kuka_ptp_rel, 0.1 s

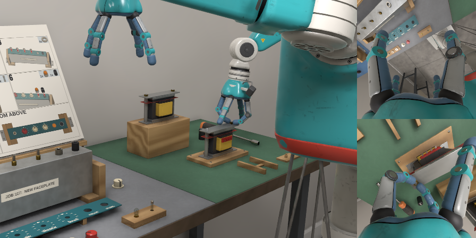R joints 68 76 -93 103 -87 51 -145, 425 -363 940, 5 16 -99, 100 5 5, 7, tips 0 -11 111, 95 0 110, 0 9 112, -96 0 109. L joints 92 54 -68 103 -77 96 -21, 436 174 1190, 0 0 -100, 0 -100 0, 126, tips 0 73 123, 73 0 123, 0 -73 123, -73 0 123. Torso joints 562. Base. Camera -133 969 1324, 47 -85 -25, -87 -49 3

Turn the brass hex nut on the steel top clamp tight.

R: PTP_REL {A1 -0.31, A2 0.09, A3 0.26, A4 -0.05, A5 0.15, A6 -0.14, A7 12.50}
R: GRIP(0.0)
R: SET_thumb({thumb_x 0.0, thumb_y 2.5, thumb_z -1.5})
R: SET_index({index_x -2.7, index_y 0.0, index_z 2.6})
R: SET_middle({middle_x 0.0, middle_y -3.5, middle_z -2.5})
R: SET_ring({ring_x 2.0, ring_y 0.0, ring_z 1.5})
L: PTP_REL {A1 -0.04, A2 -0.04, A3 -0.03, A4 0.05, A5 -0.05, A6 -0.05, A7 0.06}
